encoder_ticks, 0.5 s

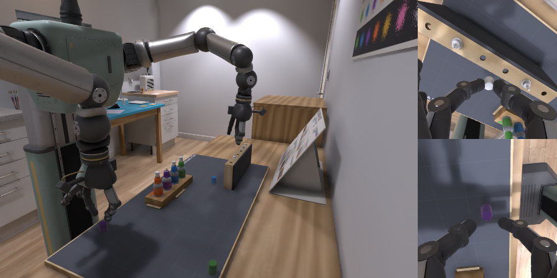R joints 104 52 -126 131 -66 -7 -15, 362 -247 74, -5 1 -100, -100 1 5, 26, tips 0 -23 145, 23 102 129, 0 21 147, -23 102 129. L joints 109 31 -121 84 -74 21 -103, 582 244 165, -8 0 -100, 45 -89 -4, 8, tips 0 15 144, 23 -84 142, 0 -10 146, -23 -86 142. Torso joints 753. Base. Camera 815 -634 440, -36 89 -29, 92 38 2
3227,2641,617,3537,1300,1973,1874,26,0,-23,145,23,102,129,0,21,147,-23,102,129,3284,2405,672,3000,1205,2291,874,8,0,15,144,23,-84,142,0,-10,146,-23,-86,142,753,0,0,2048

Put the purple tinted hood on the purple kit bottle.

3227,2641,617,3537,1301,1973,1873,27,0,-22,145,23,102,129,0,22,147,-23,102,129,3270,2367,763,3216,1243,2232,1483,0,0,8,141,23,-79,145,0,2,141,-23,-80,144,753,0,0,2048
